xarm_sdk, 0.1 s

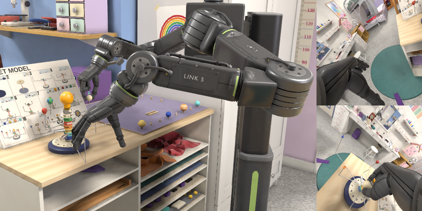R 471 -11 191, 1 0 -100, 66 75 1, 7, tips 13 27 104, 13 54 105, 6 38 53, -9 35 47, -18 35 43. L 287 471 216, 0 0 -100, -99 -17 0, 81, tips 13 10 103, 18 -89 104, 3 -90 105, -11 -90 102, -24 -88 86. Base. Camera 57 1223 525, 13 -95 -27, -99 -14 2
right.set_servo_cartesian([470.5, -10.9, 191.0, 179.7, 0.2, 138.5])
right.set_gripper_position(69)
right.move_thumb(12.8, 26.6, 104.2)
right.move_index(13.1, 53.9, 105.2)
right.move_middle(5.6, 37.6, 52.9)
right.move_ring(-8.8, 35.1, 47.5)
right.move_little(-18.2, 34.8, 43.0)
left.set_servo_cartesian([287.1, 471.1, 216.2, -179.8, 0.1, -80.1])
left.set_gripper_position(850)
left.move_thumb(12.7, 10.3, 103.3)
left.move_index(17.7, -89.1, 104.2)
left.move_middle(3.3, -89.6, 105.2)
left.move_ring(-10.5, -90.1, 102.1)
left.move_little(-23.7, -87.9, 85.7)
base.move(0.0, 0.0, 0.0)

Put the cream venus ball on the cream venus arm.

right.set_servo_cartesian([501.5, 28.9, 200.3, 179.5, 0.2, 149.1])
right.set_gripper_position(0)
right.move_thumb(13.7, 39.7, 100.1)
right.move_index(14.7, 41.6, 101.6)
right.move_middle(5.6, 37.6, 52.8)
right.move_ring(-8.5, 34.9, 47.6)
right.move_little(-17.8, 34.8, 42.9)
left.set_servo_cartesian([287.0, 471.4, 216.1, -179.8, 0.1, -80.1])
